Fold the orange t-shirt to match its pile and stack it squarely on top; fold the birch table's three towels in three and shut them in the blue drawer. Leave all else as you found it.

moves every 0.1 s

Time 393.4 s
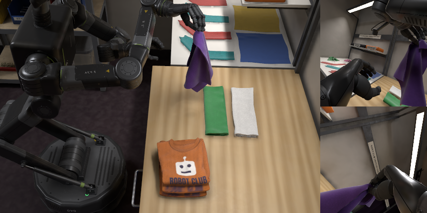C547 R536701537554553435573432505001t514536625i521551626m502552626r487547622l472549609e470719497 L496748560589538474457549424038t515480624i521426626m504427625r487426622l472424609e445779622

R491505511495505501500e498485512 L492500486490490500500e486523456
R491505512495505501500e497485514 L491499486490490500500e485520457
R491505512495506501500e497485515 L490500487490490500500e483518457
R491504512494506501500e496487517 L490500487490491501500e481515458
R492504511495505501500e496498518 L491500488491491501500e480512461
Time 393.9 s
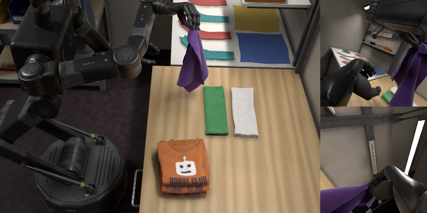C547 R532703542547547426574433504001t514536625i521551626m502552626r487547622l472549609e469712504 L492748554592535483470536412038t515480624i521426626m504427625r487426622l472424609e437789600

R492504510496504501500e497510518 L491500489492492500500e485507467
R493504508497503501500e497515516 L493500491494493500500e493502478
R495502506497503500500e498513512 L495500494495495500500e499499485
R497500503e498508506 L497499497
hold
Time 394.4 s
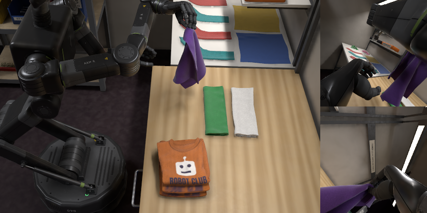C547 R529705547542543420575434504001t514536625i521551626m502552626r487547622l472549609e467717511 L489749551593534490481524405038t515480624i521426626m504427625r487426622l472424609e433791590

L498498499
hold
hold
hold
hold
